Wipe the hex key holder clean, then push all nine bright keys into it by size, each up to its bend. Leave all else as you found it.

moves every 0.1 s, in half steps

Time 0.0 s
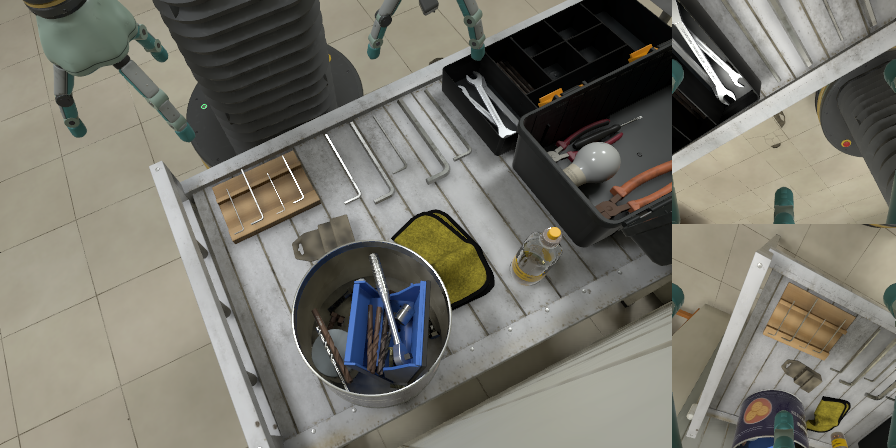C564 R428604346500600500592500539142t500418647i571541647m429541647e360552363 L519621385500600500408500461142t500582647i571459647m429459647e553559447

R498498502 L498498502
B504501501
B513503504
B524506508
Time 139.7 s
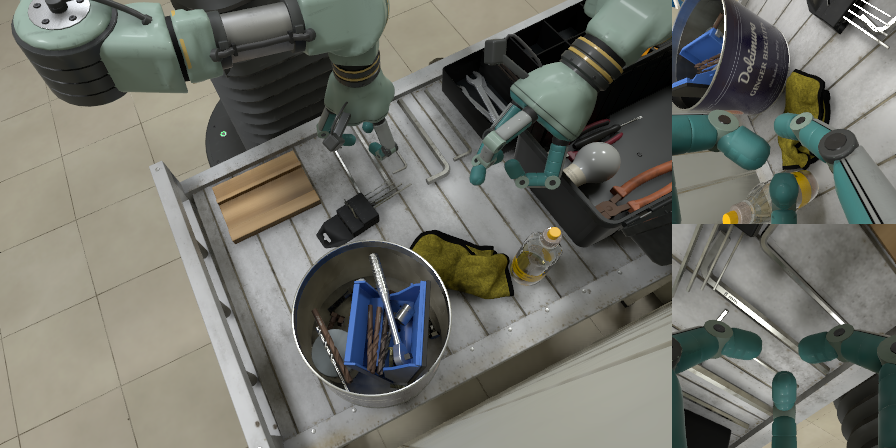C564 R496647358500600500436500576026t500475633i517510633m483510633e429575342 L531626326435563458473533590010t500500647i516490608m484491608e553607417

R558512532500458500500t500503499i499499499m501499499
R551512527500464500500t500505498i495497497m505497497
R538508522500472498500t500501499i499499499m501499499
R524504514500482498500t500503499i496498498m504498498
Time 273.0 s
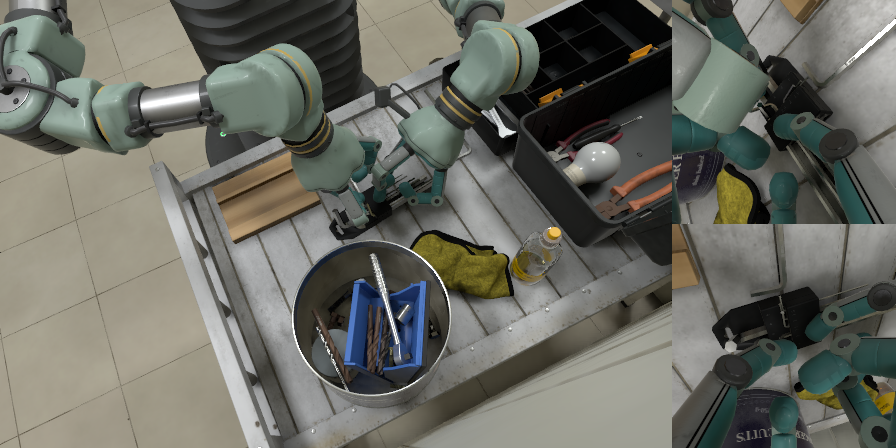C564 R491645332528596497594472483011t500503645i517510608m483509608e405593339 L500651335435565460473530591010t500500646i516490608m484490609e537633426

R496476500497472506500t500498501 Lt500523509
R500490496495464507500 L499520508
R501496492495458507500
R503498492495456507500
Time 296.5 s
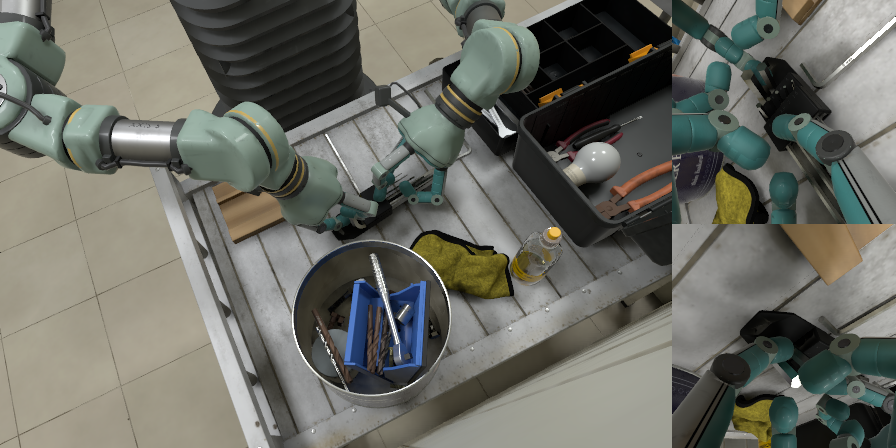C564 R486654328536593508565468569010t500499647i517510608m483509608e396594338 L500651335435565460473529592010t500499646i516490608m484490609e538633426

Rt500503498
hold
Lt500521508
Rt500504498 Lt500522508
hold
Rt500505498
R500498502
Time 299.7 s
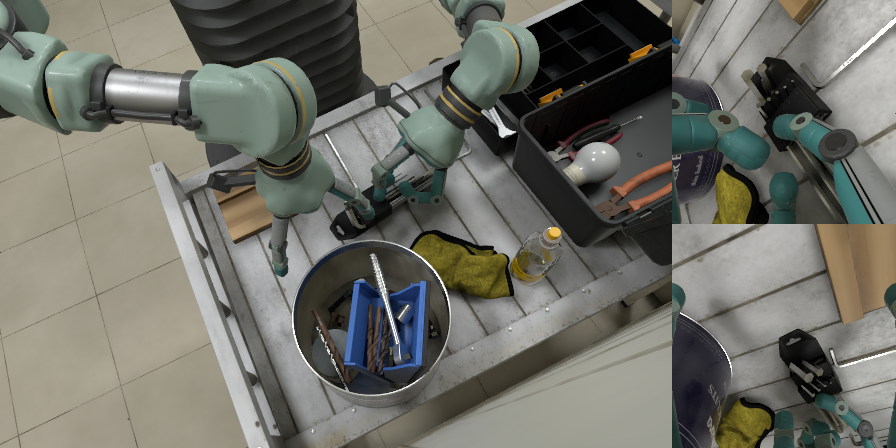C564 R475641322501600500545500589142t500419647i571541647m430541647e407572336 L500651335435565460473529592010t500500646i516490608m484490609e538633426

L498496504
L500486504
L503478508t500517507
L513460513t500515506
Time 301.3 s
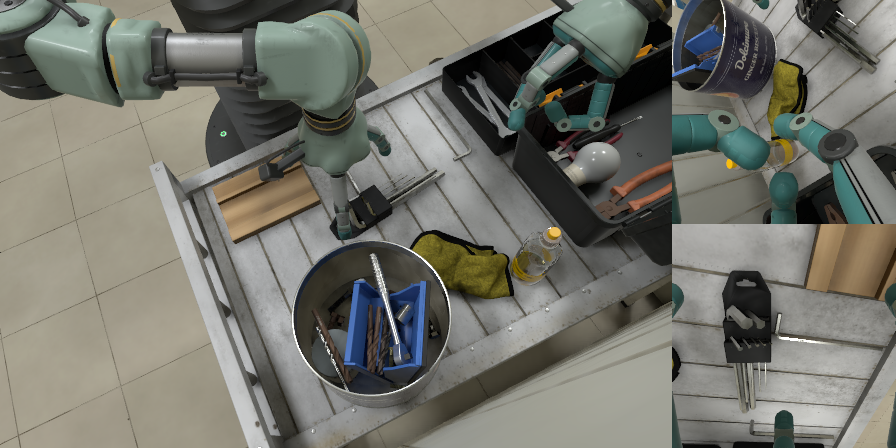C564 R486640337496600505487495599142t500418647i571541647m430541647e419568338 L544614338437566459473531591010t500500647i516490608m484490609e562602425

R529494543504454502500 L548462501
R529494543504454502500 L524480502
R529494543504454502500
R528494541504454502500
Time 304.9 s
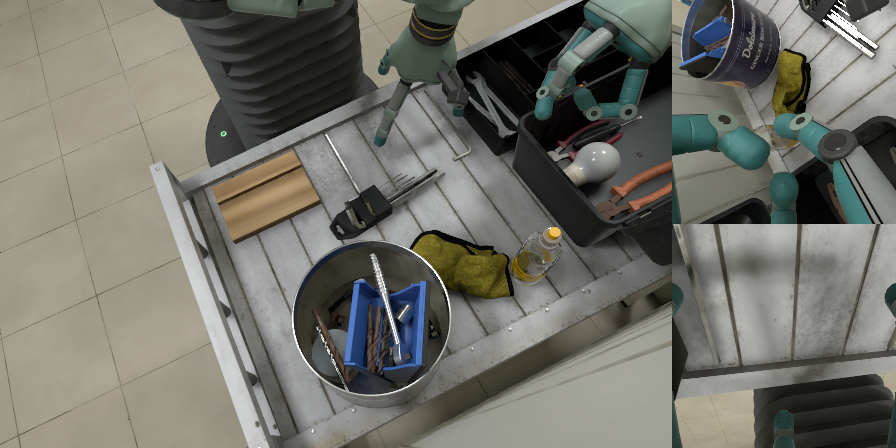C564 R513649374482598502402482507142t500418647i571541647m430541647e457569359 L549611338437566459473531591010t500500647i516490608m484490609e564597424

R498524502
R496518500
R494510499
R487502495
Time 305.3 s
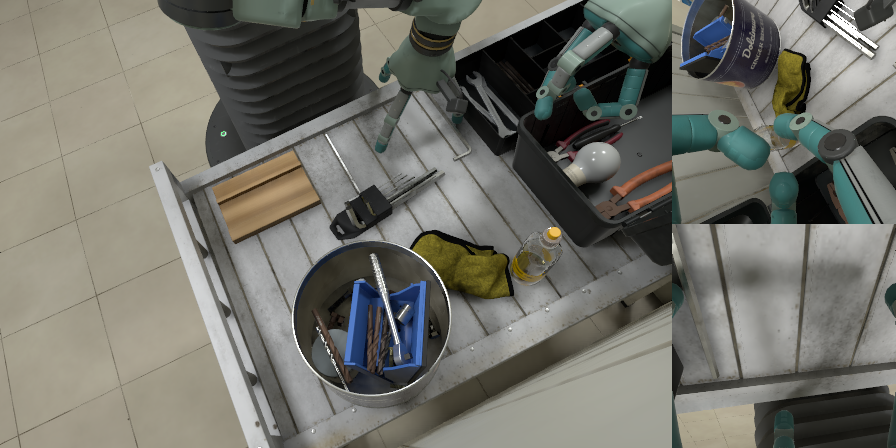C564 R512653374482598502402482507142t500418647i571541647m430541647e457572359 L549611338437566459473531591010t500500647i516490608m484490609e564596424

R481498494
R477496490
R475498490
R475498490
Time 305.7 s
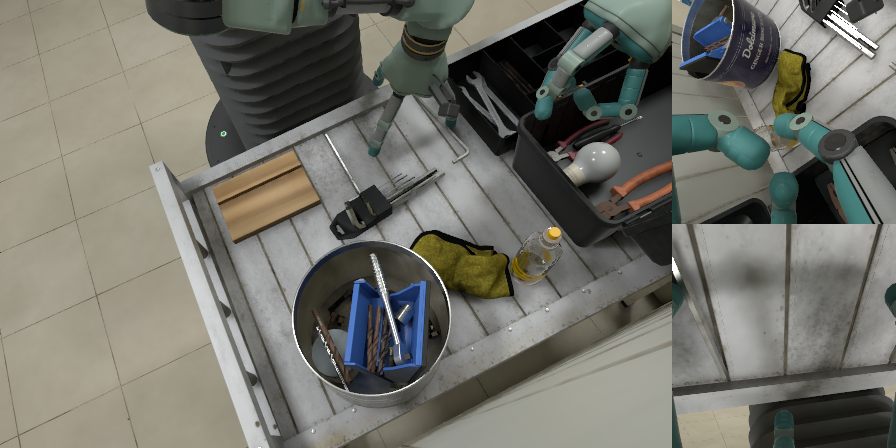C564 R509653373483598502402483507142t500418647i571541647m430541647e455571357 L549611338437566459473531591010t500500647i516490608m484490609e564596424

R477498492
R481496494
R487496495
hold
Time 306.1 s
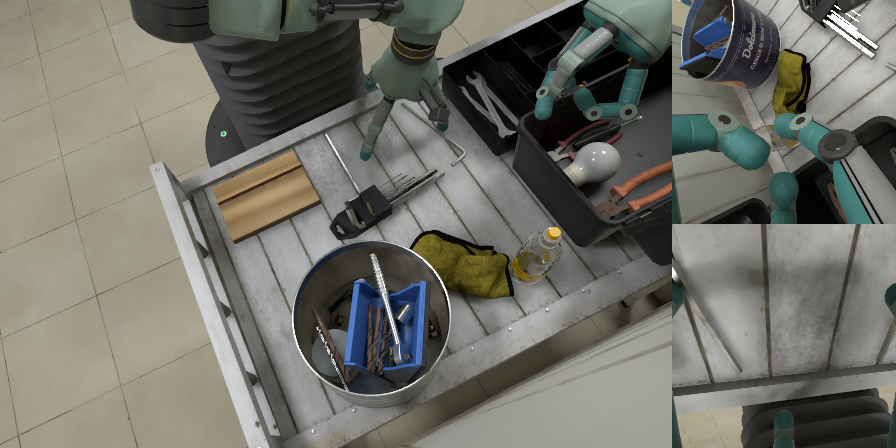C564 R506653371483598502402483507142t500418647i571541647m430541647e452571355 L549611338437566459473531591010t500500647i516490608m484490609e564597424

hold
hold
R498488502
R498476502
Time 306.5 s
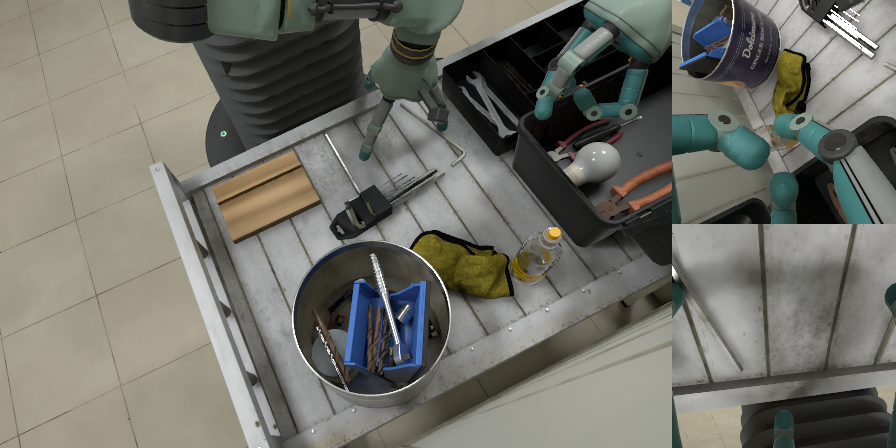C564 R506652371483598502402482507142t500418647i571541647m430541647e452571354 L549611338437566459473531591010t500500647i516490608m484490609e564597424

R502462500500504498500
R506456499500508498500t500504500i496498500m503498500
R516466498499516494500t500512500i489494500m510494500
R524480498497522492500t500512500m510494500
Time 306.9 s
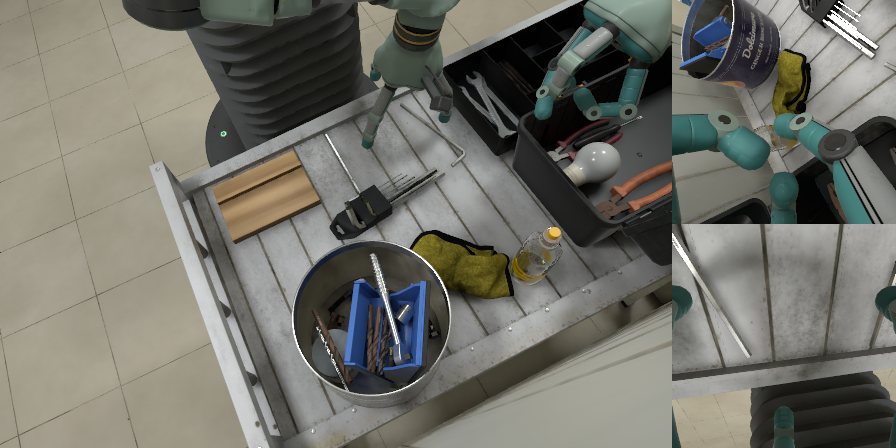C564 R508646371485599502402485513131t500426647i564537647m436537647e451567354 L549611338437566459473531591010t500500647i516490608m484490609e564596424

R532492495497526490500t500510499i491495499m509495499
R534498495497528490500t500506499i491495499m509495499
R534498497497530490500t500505500i490494500m510495500
R534498497495530490500t500505500i489494500m511494500
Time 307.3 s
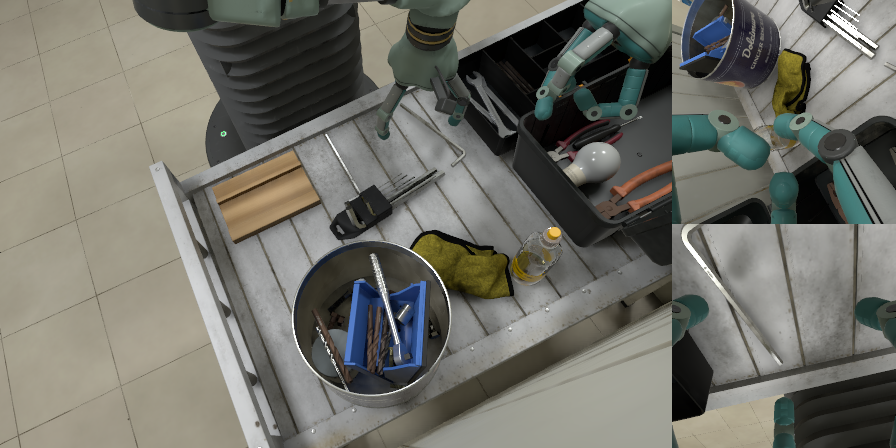C564 R515646370491600503405490530108t500435647i552530646m448530647e453568355 L549611338437566459473531591010t500500647i516490608m484490609e564597424

R534498495495530490500t500507500i489493500m511494500
R534500495497530490500t500508500i490494500m510494500
R534500495497530490500t500508500i490494498m510494498
R532500497497530490500t500508500i489494494m510494494
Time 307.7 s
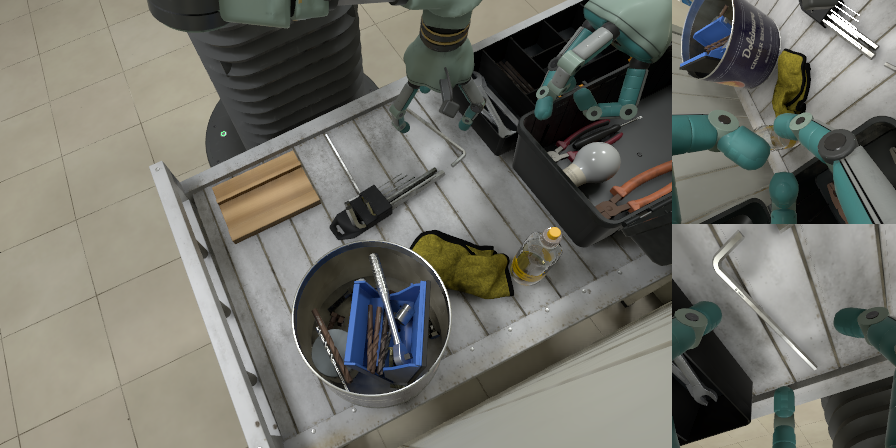C564 R521646369496600502412496547082t500445647i539523645m461523645e455570357 L549611338437566459473531591010t500500647i516490608m484490609e564597424

R526498497497524492500t500509500i490494491m510494491
R518498498497516494500t500509500i489493488m511493488
R508498499498508496500t500512495i490494492m510494492
Rt500512491i491495495m509494495
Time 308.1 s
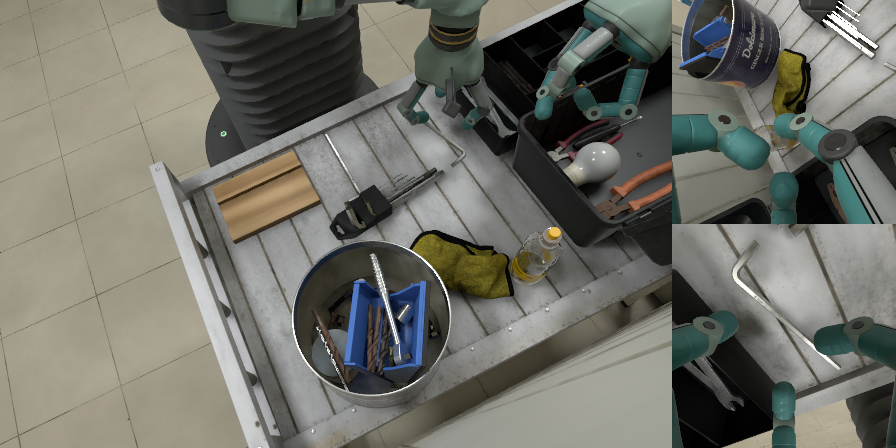C564 R525646368500600500417499556052t500458644i526515633m474515634e457571359 L549611338437566459473531591010t500500647i516490608m484490609e564597424

R498500500t500511489i491495499m509495499
R498504500t500512491i495497500m505497500
R498510502t500510495i495497500m505498500
R498514502t500507498m503498500
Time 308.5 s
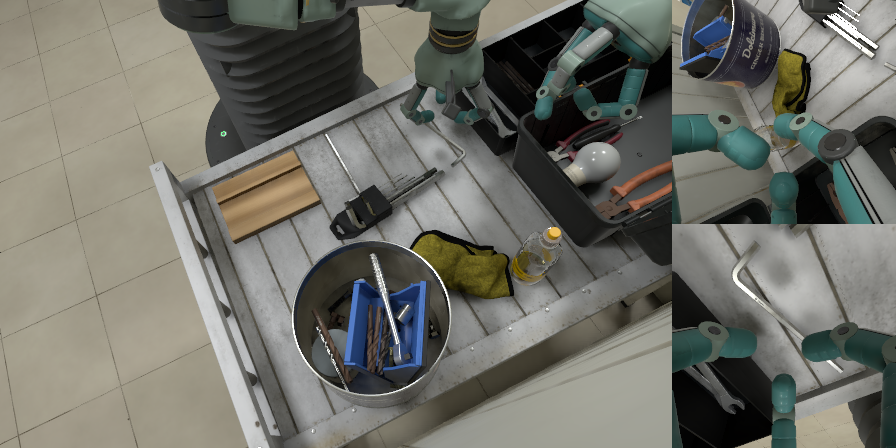C564 R525648368500600500417500556031t500472633i519511633m481511633e457572359 L549611338437566459473531591010t500500647i516490608m484490609e564597424

R496512502t500505499
R496510500t500504500
Rt500506500
Rt500504499i497498498m504498498
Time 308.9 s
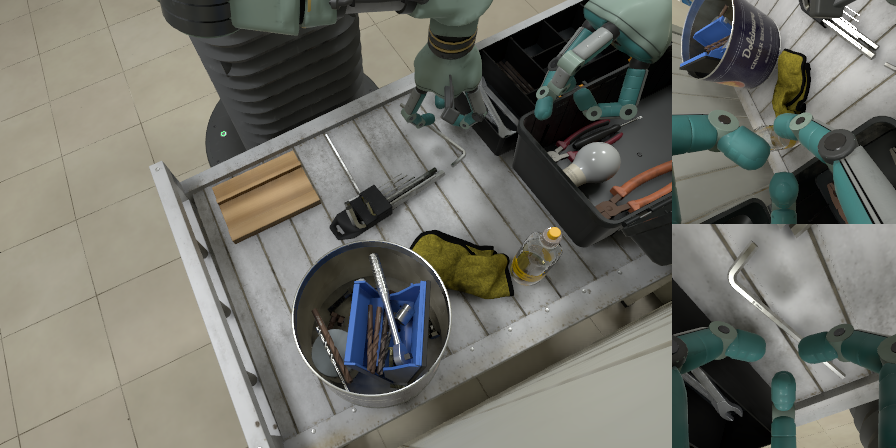C564 R525650368500600500417500556025t500479633i517510633m483510633e457574359 L549611338437566459473531591010t500500647i516490608m484490609e564597424

Rt500503500i499500500m500500499
hold
Rt500501500i501501501m499501501
hold
R498506500502494496500
R496514500505484491500
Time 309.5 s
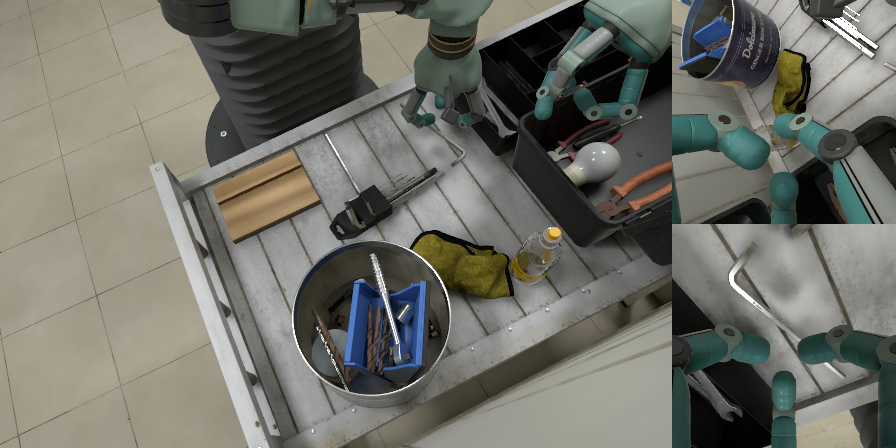C564 R525650368500600501417500555023t500481633i516510633m483510633e457574359 L549611338437566459473531591010t500500647i516490608m484490609e564596424

R496526500507474487500
R496532500509468485500
R496536500509468485500
R496534500509470487500
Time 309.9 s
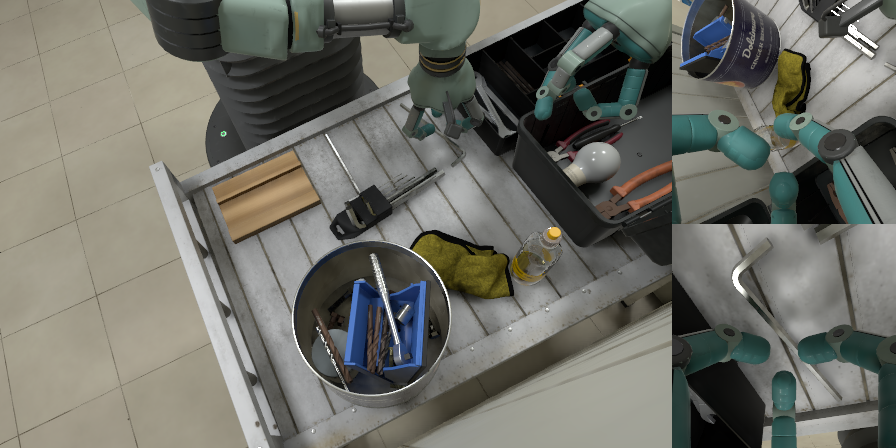C564 R525656368508600506408505540023t500481632i517510633m483510633e453579356 L549611338437566459473531591010t500500647i516490608m484490609e564597424

R496526500505480491500
R498518502
hold
hold
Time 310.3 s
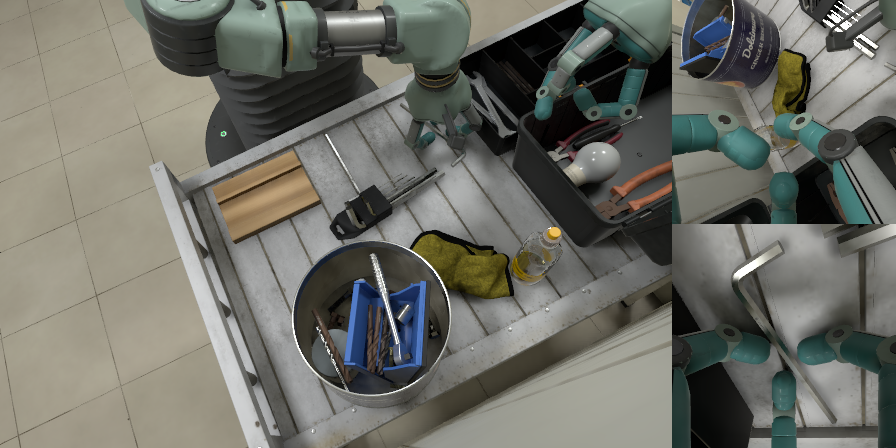C564 R525660368511599509405507532022t500481632i516510632m483510633e451583355 L549611338437566459473531591010t500500647i516490608m484490609e564597424

hold
Rt500505500i497498501m505497500
hold
Rt500505500i497498501m505497500
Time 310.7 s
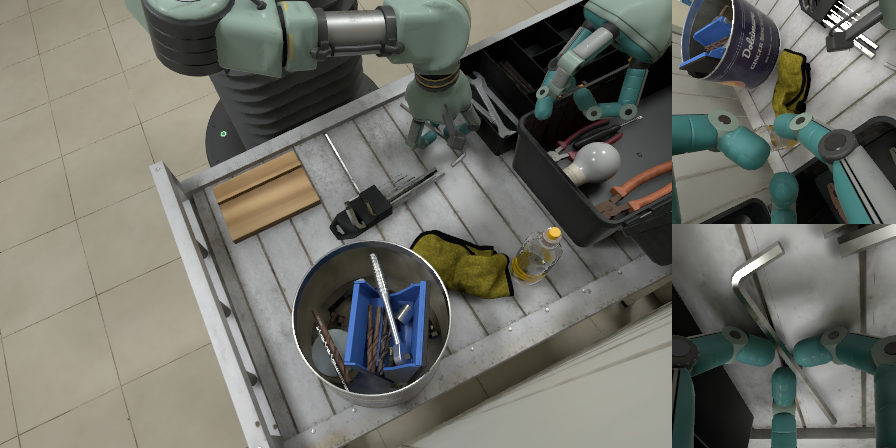C564 R525660368511599509405507532014t500485633i513508632m487507633e451583355 L549611338437566459473531591010t500500647i516490608m484490609e564597424

Rt500504500i496498500m505497499
Rt500504500i496498501m505497500
Rt500504500i497498501m505497500
Rt500504500i501500501m505498500
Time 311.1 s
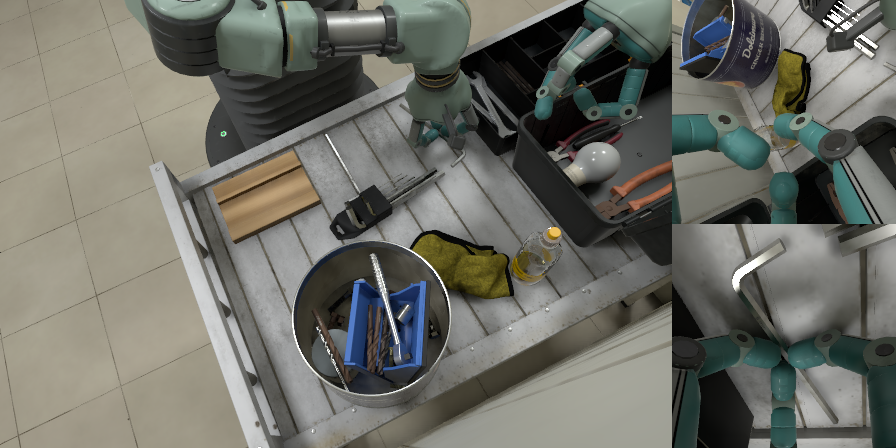C564 R525660368510599509405507532006t500489633i510506633m492504633e451583355 L549611338437566459473531591010t500500647i516490608m484490609e564596424

Rt500505499m505498499
Rt500506499
Rt500501499i499499500m502499499
R496500500t500503497i495497497m506497495
hold
R496498500t500504497i494497497
R498492500
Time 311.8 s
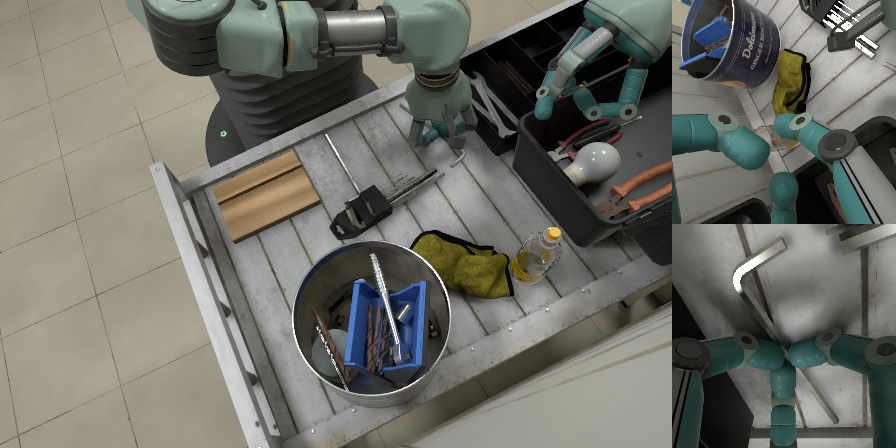C564 R525660368511599509405507532003t500491633i511506632m493503633e451583355 L549611338437566459473531591010t500500647i516490608m484490609e564596424

R498482500
R498468500
R496456502
R496452500
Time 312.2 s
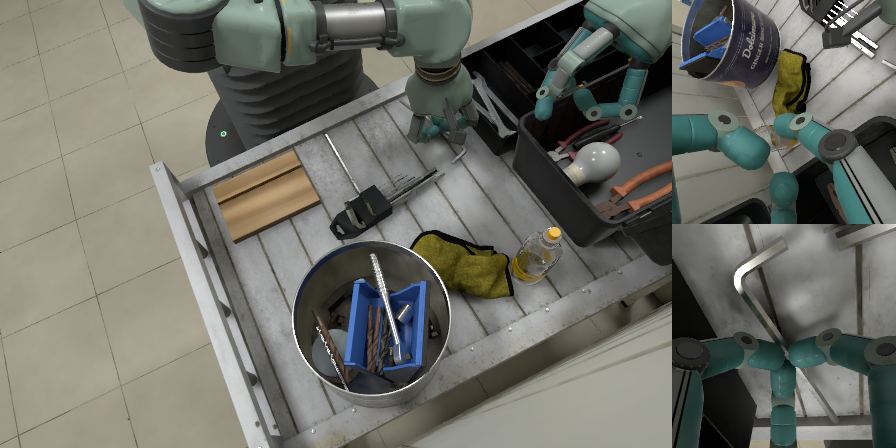C564 R525656368510599509406507532003t500491633i511506632m493503633e451580355 L549611338437566459473531591010t500500647i516490608m484490609e564597424

R498460500
R498476500
hold
hold
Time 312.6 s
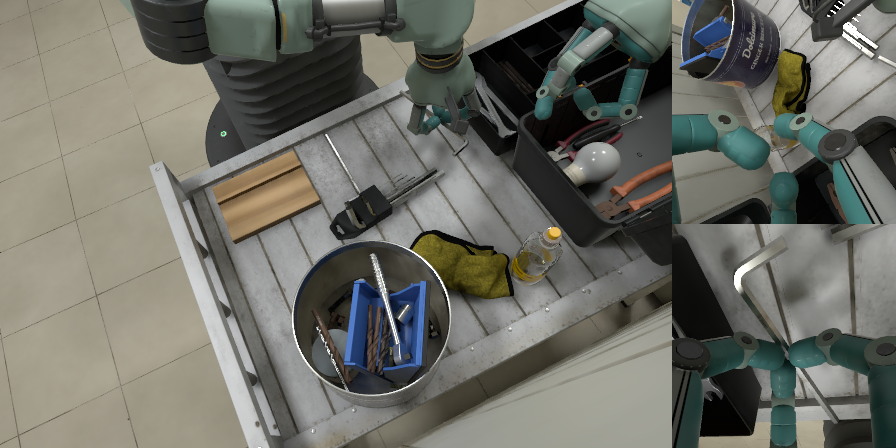C564 R525651368510599509406507532003t500491633i511506632m493503633e451577354 L549611338437566459473531591010t500500647i516490608m484490609e564597424

hold
R488496497500506500500e491510495
R475494490500514500500
R456490482502524502500
R441486476502534504500
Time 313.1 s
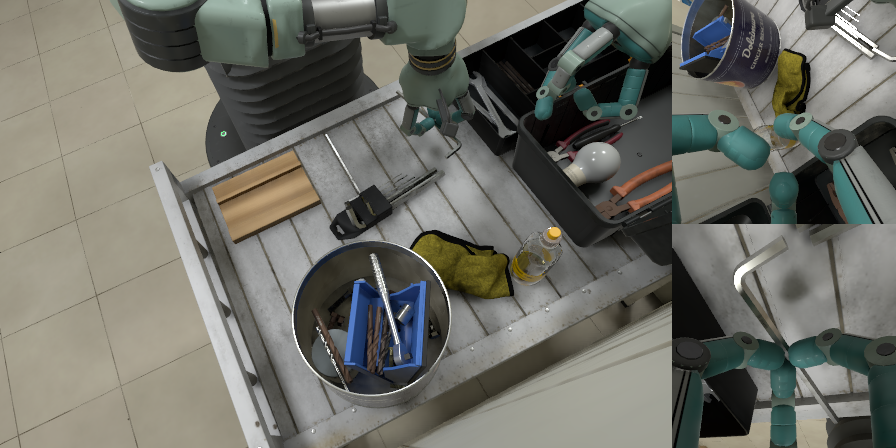C564 R522651367511599509408507539003t500491633i511506632m493503633e447577351 L549611338437566459473531591010t500500647i516490608m484490609e564597424

R431484471502540504500
R427484469502544504500
R427484469502546504500
R426484467502546504500 L494498503
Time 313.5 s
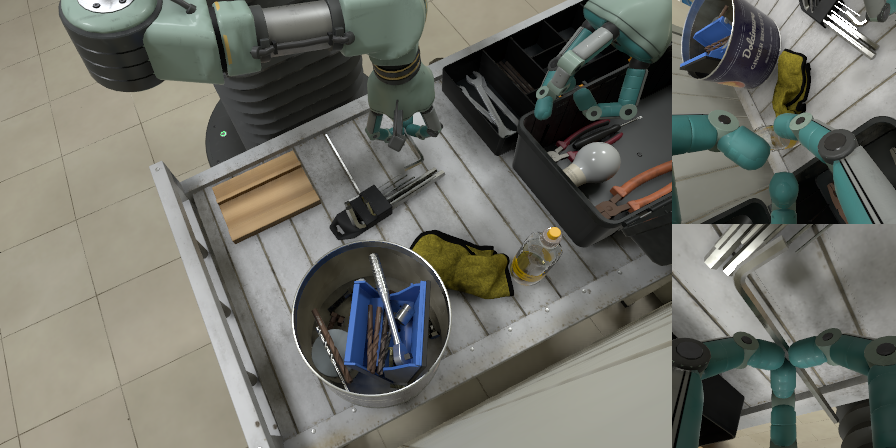C564 R510648361511599507421504561003t500491633i511506632m493503633e435576344 L549611338437566459473531591010t500500647i516490608m484490609e564597424

R426484467502544504500 L482506504498500500500
R426484467503544506500 L466514503
R426484467501544506500 L438530504e476552500
R427484469503544506500 L412544505e466568499
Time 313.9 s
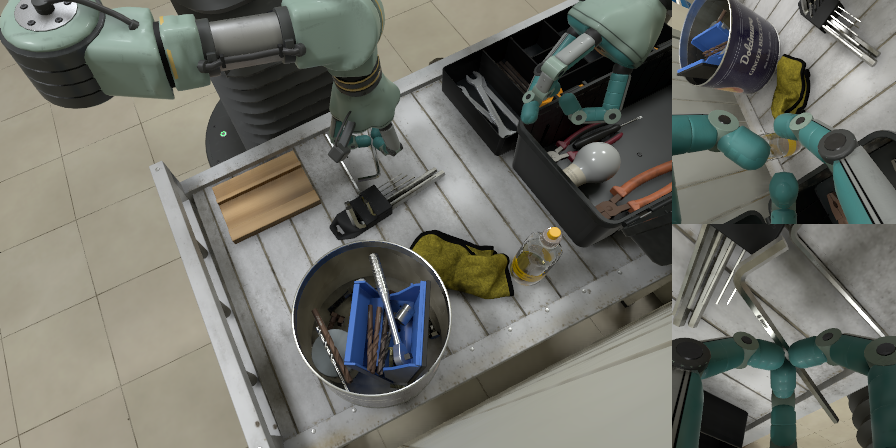C564 R497646355510599506440501580003t500491633i511506632m493503633e423574339 L544613338437566459473532591010t500500647i516490608m484490609e563601425

R428486465502544504500 L394554505e458578500
R430490461502546504500 L388556505e454578501
R437498452500546504500 L388556505
R446504445503544506500 L388558505
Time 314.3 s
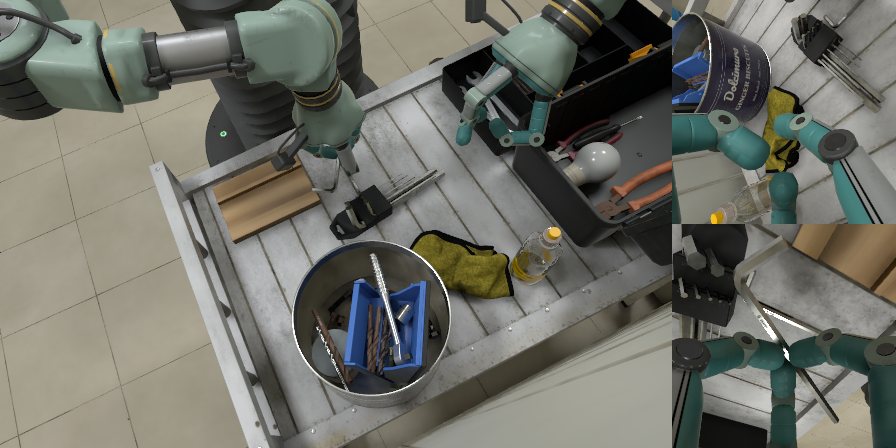C564 R485645348509600504465499594003t500491633i511506632m493503633e411574336 L526623339437566459473532591010t500500647i516490608m484490609e555615426

R451508437503544506500 L390558505
R455510432502544504500 L392558505
R455512432500544504500 L408560503
R455512432500544504500 L426564500
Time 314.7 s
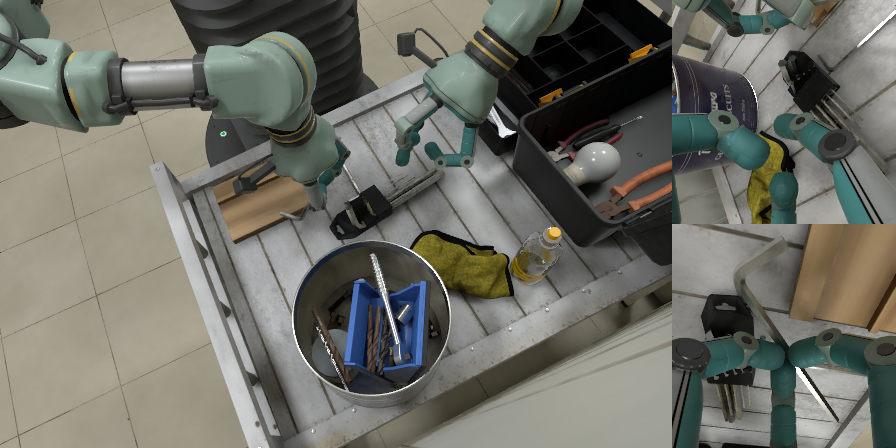C564 R477647336507600504491497600003t500491633i511506632m493503633e403575336 L507634339437566459473532591010t500500647i516490608m484490609e546626427

R455512432500544504500 L449568493
R455512432500546504500 L465568491
R455512432500546504500 L479562492
R457512434500544504500 L485552495
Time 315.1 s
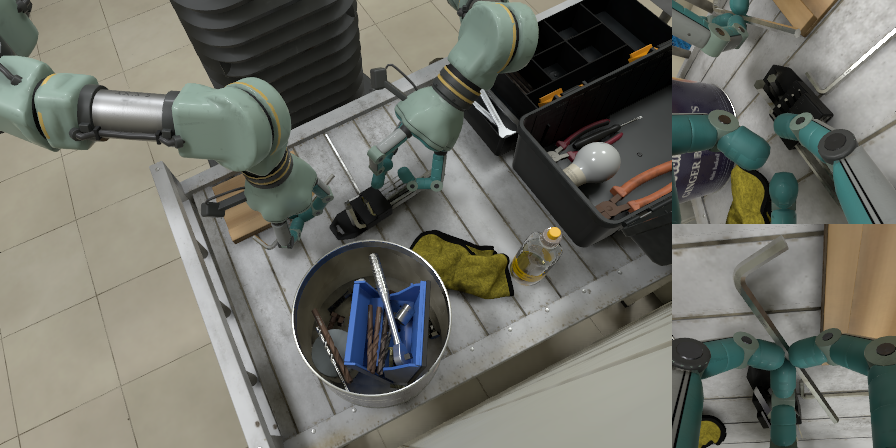C564 R469649324506600503519496598003t500491633i511506632m493503633e398577335 L500647337437566459474532591010t500500647i516490608m484490609e539633428

R462514440500540504500 L492540499
R471518449500536504500 L496530502
R489526471500526504500 L499520506
R507530491500516502500 L500518504
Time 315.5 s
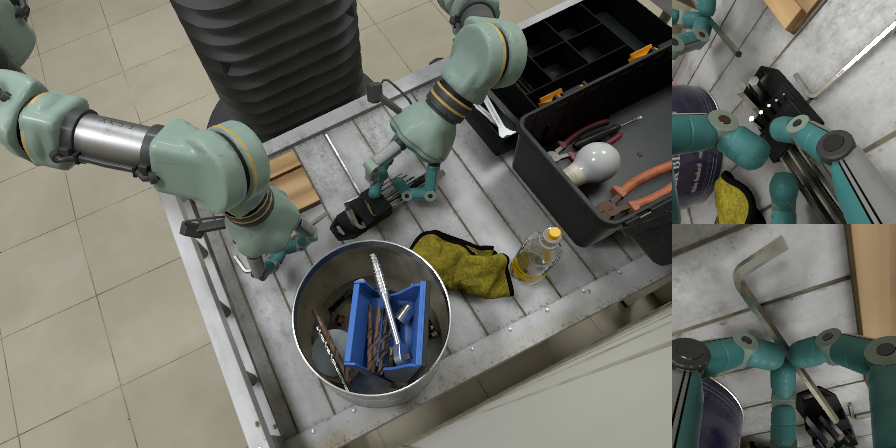C564 R464653314504600502541496591003t500491633i511506632m493503633e396579336 L498652337436565458474532591012t500496644i516490608m484490609e537635429

R517530506 L502516502
R515522509 Lt500506504
R511512507 Lt500507505
Lt500508505
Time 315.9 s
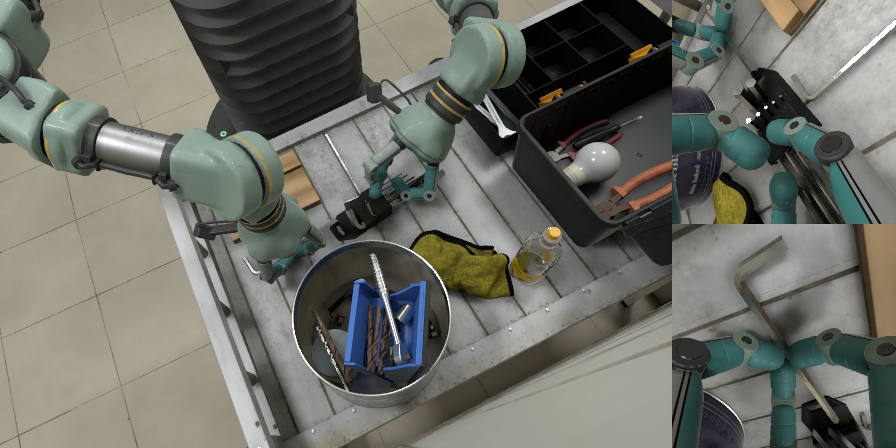C564 R466657315504600502543496590003t500491633i511506632m493503633e399583336 L498652338436565458474533591014t500494643i516490608m484490609e537635429

Lt500510506
Lt500511506
Lt500512507
Lt500513507
L502514502t500514508
R500498500 Lt500515508
R502498500 Lt500516508
Lt500517508
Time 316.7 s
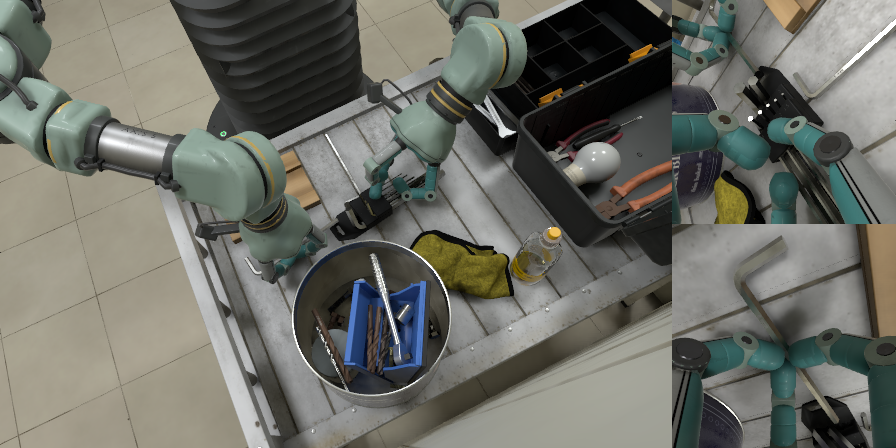C564 R466658315504600502543496590003t500491633i511506632m493503633e400583336 L498652337436565458474533591013t500495644i516490608m484490609e537635429

Lt500518509
Lt500519509
Lt500520509
Lt500520509
R502500504 Lt500521509
R509504507498502502500 Lt500522509
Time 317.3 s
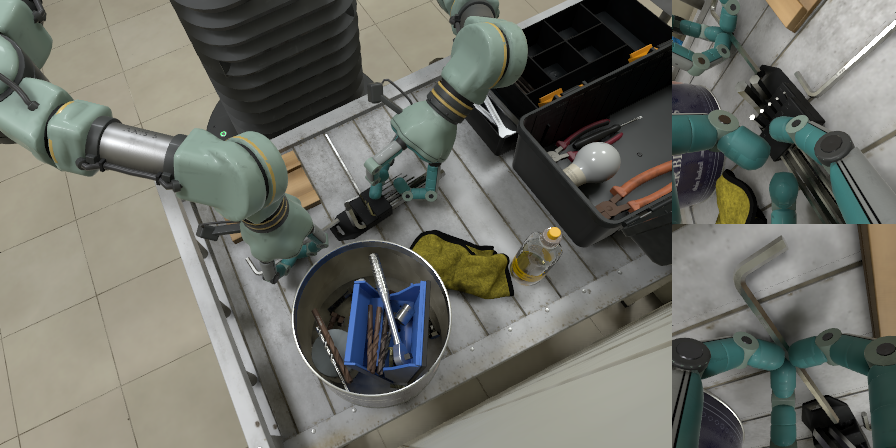C564 R467658315504600502543496590003t500491633i511506632m493503633e400583336 L498651337437565458473533590012t500497645i516490608m484490609e537635429

R515506513498502504500
R520506514498502504500 Lt500523509
R519502512
R513500509 Lt500523510
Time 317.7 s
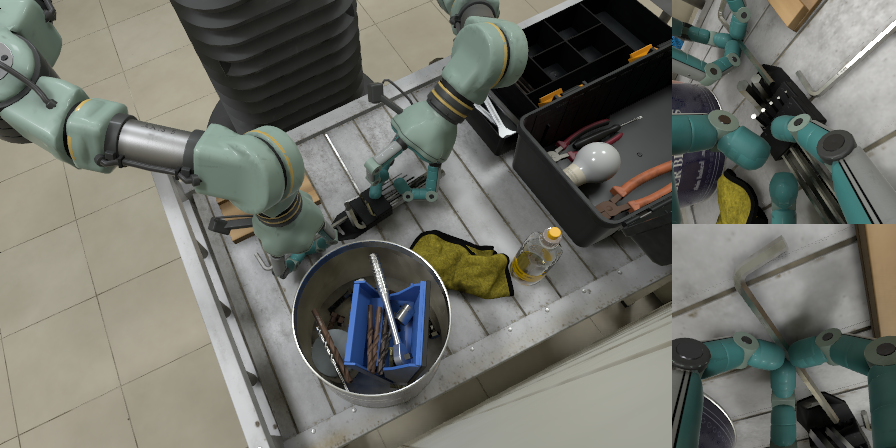C564 R470659317502600501544498590003t500491633i511506632m493503633e403583336 L499651337437564457473534590011t500498645i516490608m484490609e537635429

R509500507 Lt500523510
Lt500524510
hold
hold
R504498504 Lt500525510
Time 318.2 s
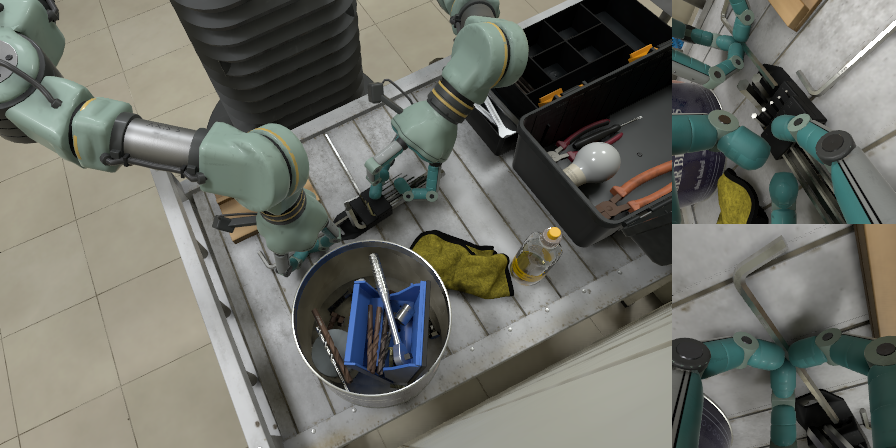C564 R471659318502600501544498590003t500491633i511506632m493503633e404584337 L499651337437564457473534590011t500498646i516490608m484490609e537635429

R507498505
R509498507 Lt500526510
R507498505
R505498506
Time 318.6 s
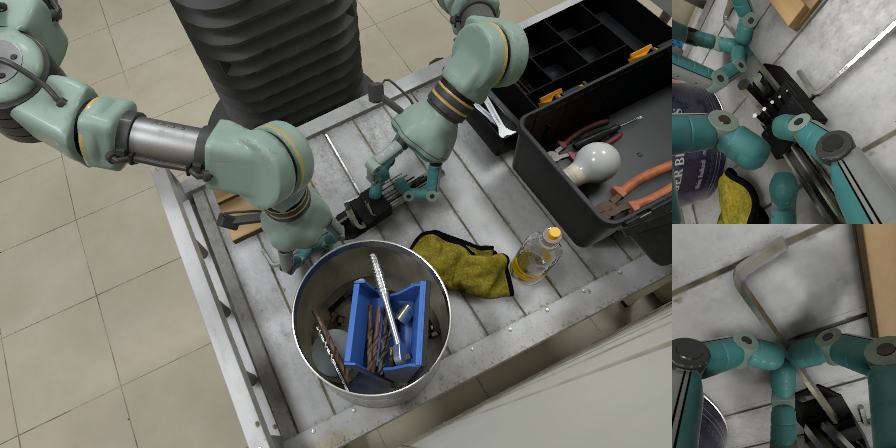C564 R472659319502600501544498590003t500491633i511506632m493503633e405584337 L499651337437564457473534590010t500499646i516490608m484490609e537635429

R504498504 Lt500526510
R504498504
R504498504 Lt500527510
hold
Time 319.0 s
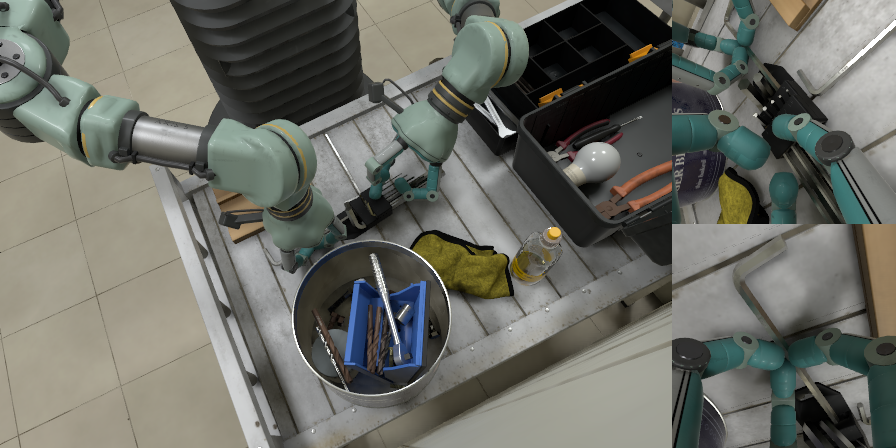C564 R473659319502600501544498590003t500491633i511506632m494503633e406584337 L499651337437564457473534590010t500499646i516490608m484490609e537635429

R502498504m507497495
Rt500505497i493497496 Lt500527509
hold
Rm508496494
Rt500506496i491496495
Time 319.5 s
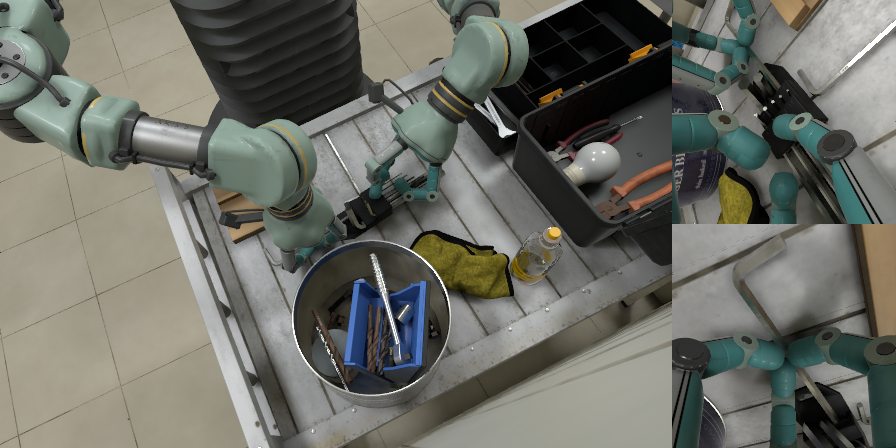C564 R473660319502600501544498590003t500491633i511506632m494503633e406584337 L499651337437564457473534590010t500499646i516490608m484490609e537635429

R498498500m509495493
R494498499t500507495i490495494m510495492
Ri489495493
R498498500t500508494m511494491
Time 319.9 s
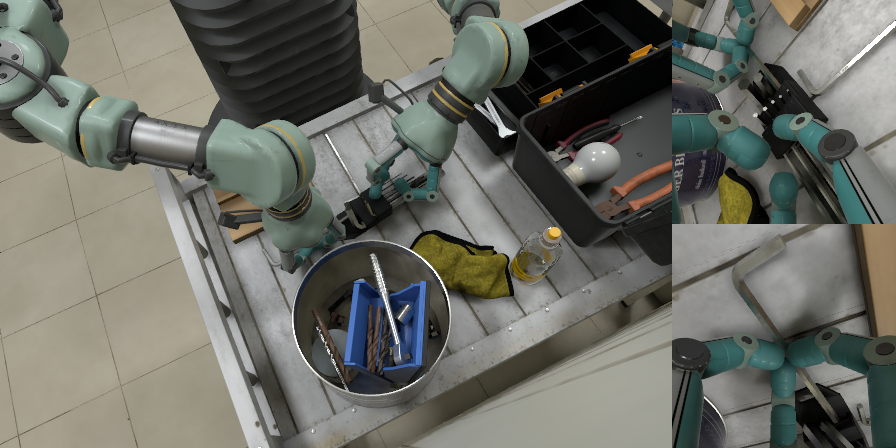C564 R472660319502600501544498590003t500491633i511505633m494503633e406584337 L499651337437564457473534590010t500499646i516490608m484490609e537635429

R502498502t500509494i488494492m512494490
R504498504t500509493i487494491
R504498504t500510493i487493491m513493489
R504498504i486493490m513493488
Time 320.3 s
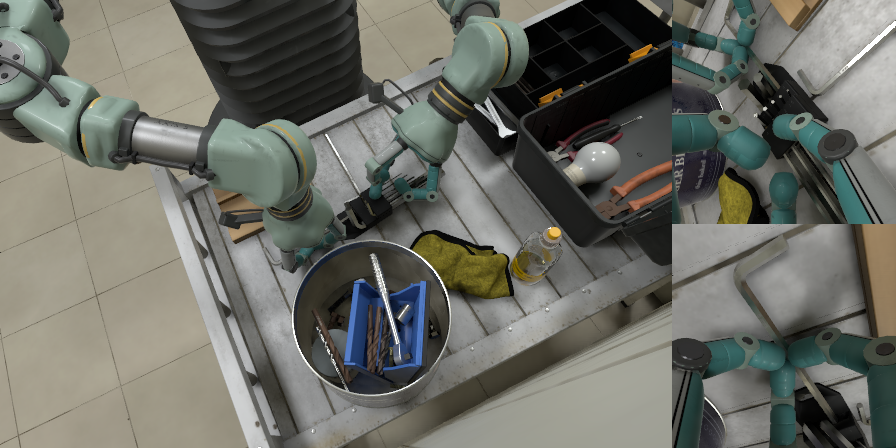C564 R473660319502600501544498590002t500492633i511506632m494502633e406584337 L499651337437564457473534590010t500499646i516490608m484490609e537635429

hold
Rt500511492i485492489m515493487
Rt500511491i484492488m515493486
Rm516492486
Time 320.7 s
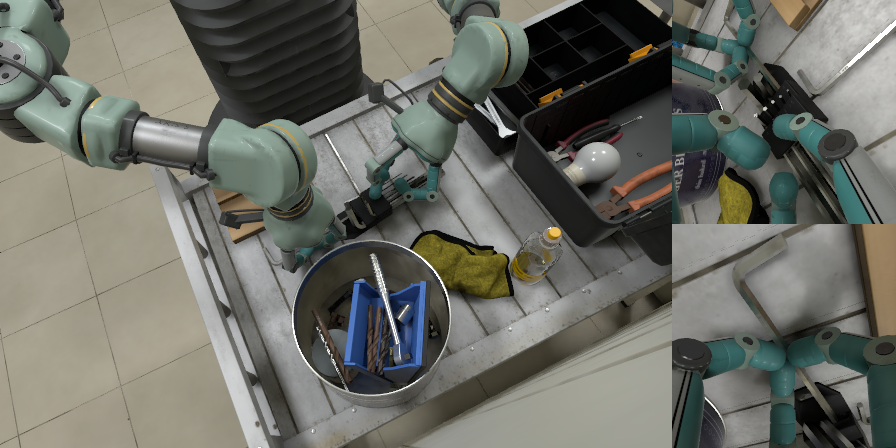C564 R473660319502600501544498590001t500492633i511505632m495502633e406584337 L499651337437564457473534590010t500499646i516490608m484490609e537635429

Rt500512491i483491487m516492485 Lt500526510
Rt500512490i482491486m517492484
R498498502t500513490m517491483
R494498501
hold
Rt500509493i486493490m513494488
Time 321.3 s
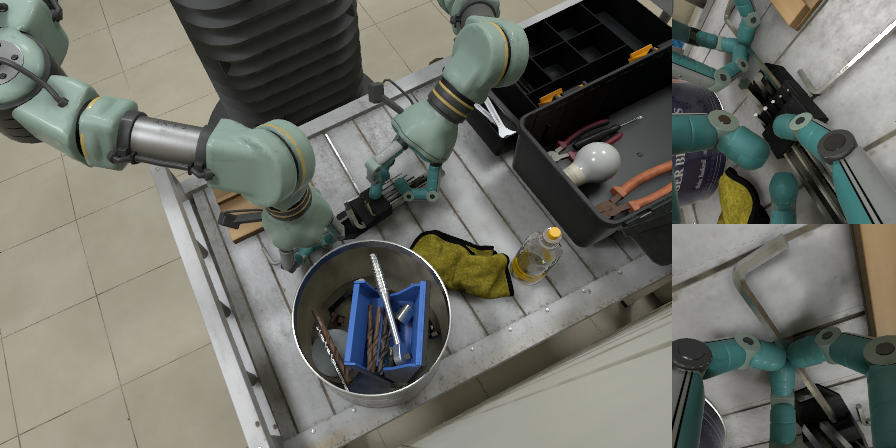C564 R472660319502600501544498590001t500492633i511505632m495502633e406584337 L499651337437564457473534590010t500500646i516490608m484490609e537635429

R500498502
R502498504
R505498506
R505498506
R504498504
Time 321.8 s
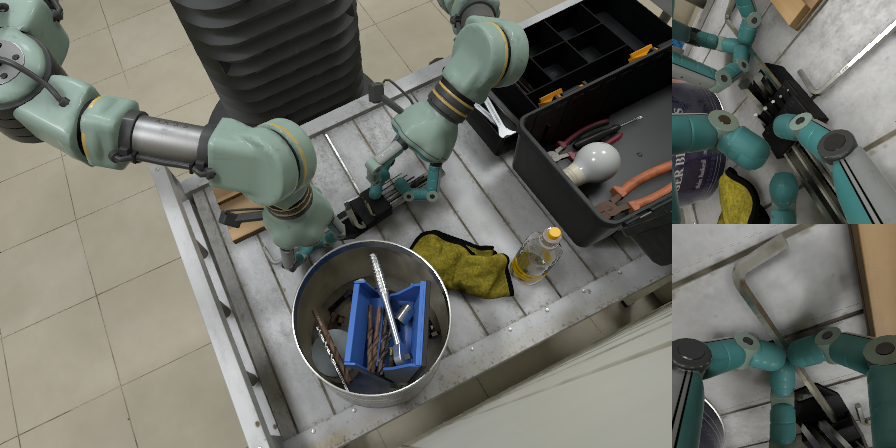C564 R473660319502600501544498590001t500492633i511505632m495502633e406584337 L499651337437564457473534590010t500500646i516490608m484490609e537635429

Rt500510492i484492489m514493487
Rt500512491i483492487m516492485
Rt500513490i481491486m517491483 Lt500525509
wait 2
R498498500
R496498498
hold
